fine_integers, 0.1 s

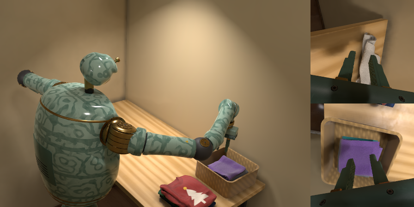R 592 -328 206, 0 0 -100, -38 92 0, 30. L 245 573 68, 14 66 -74, 23 70 68, 28. Base. Camera -548 -1109 1041, 60 68 -42, 76 -64 6
59162,-32765,20621,6088,-30795,5,3008,24487,57290,6811,4132,28552,11238,2762,0,0,0

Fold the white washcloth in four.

59180,-32762,20616,6089,-30794,13,3008,24273,57434,6470,3393,28437,11139,2762,-1,4,2
